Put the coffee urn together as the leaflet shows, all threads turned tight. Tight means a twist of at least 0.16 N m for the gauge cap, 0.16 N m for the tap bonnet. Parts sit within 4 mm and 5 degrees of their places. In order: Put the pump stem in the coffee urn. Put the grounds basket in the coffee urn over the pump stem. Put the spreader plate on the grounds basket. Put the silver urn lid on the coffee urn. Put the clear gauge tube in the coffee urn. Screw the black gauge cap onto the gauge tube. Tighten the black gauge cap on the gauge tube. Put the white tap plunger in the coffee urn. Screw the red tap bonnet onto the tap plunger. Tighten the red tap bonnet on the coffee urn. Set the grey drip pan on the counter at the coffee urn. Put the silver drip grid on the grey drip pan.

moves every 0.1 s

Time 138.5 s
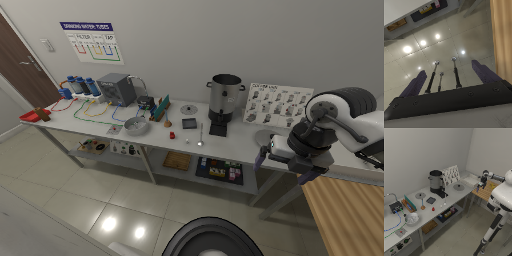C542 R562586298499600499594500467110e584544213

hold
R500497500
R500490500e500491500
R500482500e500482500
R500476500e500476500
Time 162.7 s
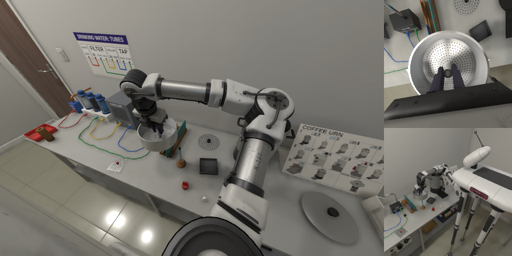C542 R466591350507598520594500466019e547543321

R553479517
R553479517
R553479517
R553479516
R553479516
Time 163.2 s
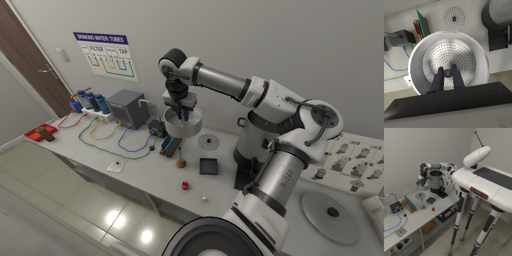C542 R493580358507598520594500466019e565544308

R553480516
R554482515
R555484514
R557488512e518499475
R558492511e517495472
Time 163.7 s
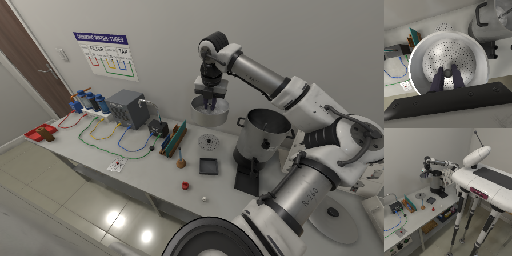C542 R520573366507598519594500466019e576545296

R558496509e516498473
R558500507
R559503506
R559504506
R559504505
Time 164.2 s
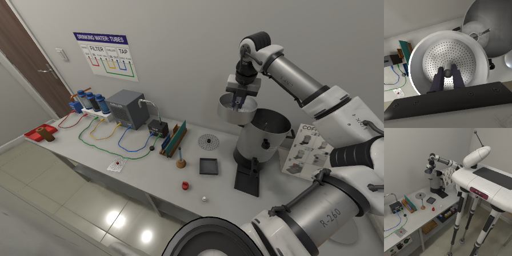C542 R550573370506598519594501466019e584547285

R558504505
R558504505
R559505505500500499500
R558505505
R557506505
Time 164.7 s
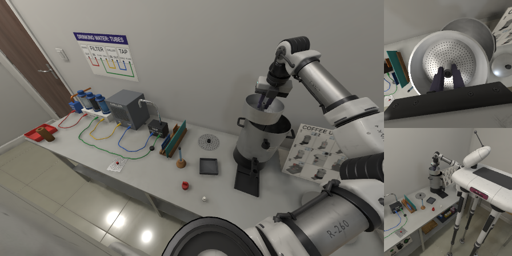C542 R579576373506598519594501467019e587551279

R548511504
R535520503
R520526502
R509528501
R502523500
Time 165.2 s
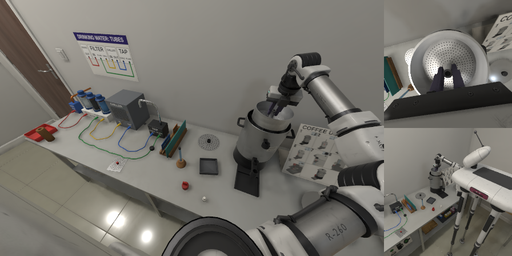C542 R592587374507598519594500466019e589557278

hold
hold
hold
hold
R500500501
R500502501
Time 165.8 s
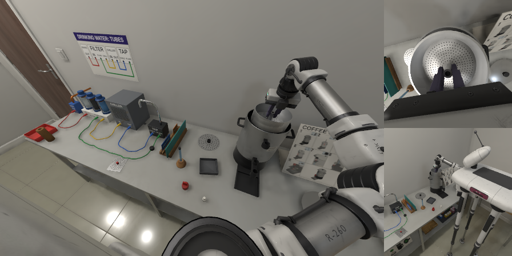C542 R592589374507598520594500466019e590558277

R500505500
R500506500
R500506500
R499505500
R499506500
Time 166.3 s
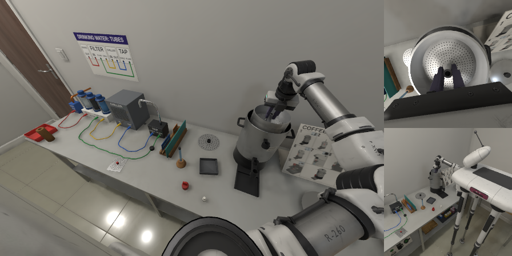C542 R592592374507598520594500466019e590560277

R500506500
R500505500
hold
hold
hold
R500511499
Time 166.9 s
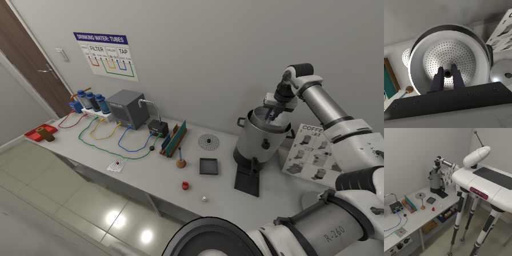C542 R592594374507598520594500466019e590561277

R500522499
R501530500
R501530500
R500527500
R500521500
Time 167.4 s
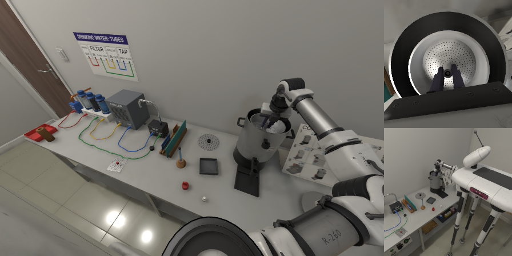C542 R592606374507598520594500466019e592567275

R500516500
R500512500
R500507499
hold
hold
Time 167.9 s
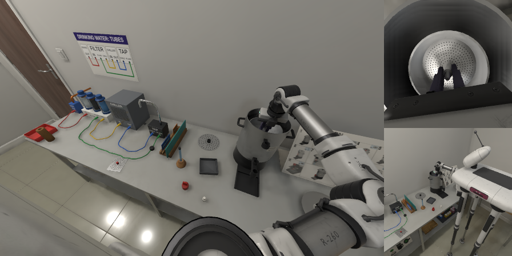C542 R592612374507598520594500466019e592570274

hold
R500500500500500500525
hold
hold
hold
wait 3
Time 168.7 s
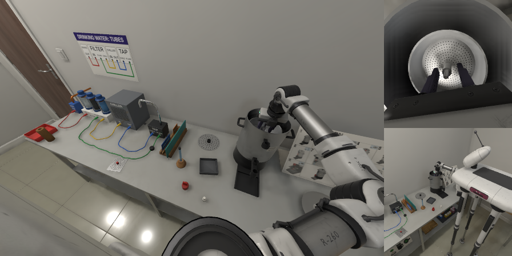C542 R592612374507598520594500466044e592570274

hold
R500494500
R500483500e499494502
R500469500e498487503
R500459500e496480507
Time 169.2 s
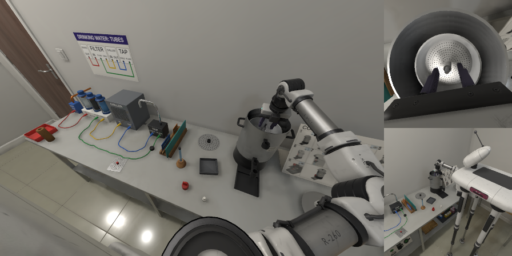C542 R592604374507598520594500466044e592568275

R499454500e495475508
R499453500e494475508
R500458500e495479505
R500467500
R500479501
